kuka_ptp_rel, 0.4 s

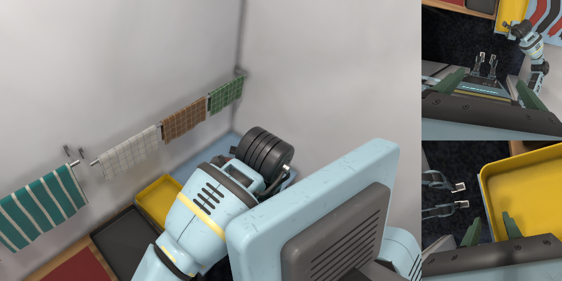R joints 62 29 -55 101 59 -94 143, 452 -115 56, -2 20 -98, 100 6 -1, 45. L joints 156 6 -78 80 -44 110 -92, 298 -21 586, 0 0 -100, 0 -100 0, 110. Torso joints 463. Base. Camera 156 241 1099, 51 -50 -70, -69 -73 2

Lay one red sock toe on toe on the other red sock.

R: PTP_REL {A1 2.13, A2 -0.28, A3 1.69, A4 2.70, A5 2.17, A6 -4.04, A7 2.33}
